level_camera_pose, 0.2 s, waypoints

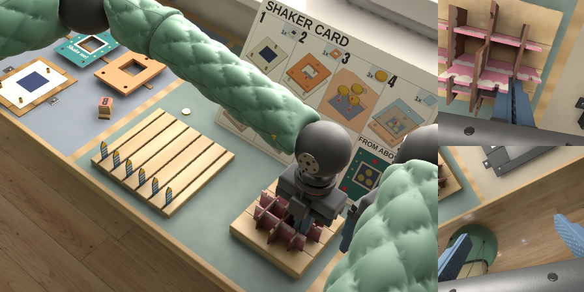R 237 620 364, 0 100 0, 61 0 -79, 110. L 192 841 591, 0 100 0, 77 0 -64, 2. Camera 903, 4 73 68, 100 -5 0
R559655341500600500561500421110 L548710398500600500577500436002

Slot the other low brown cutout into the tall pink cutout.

L548710398500600500577500437015
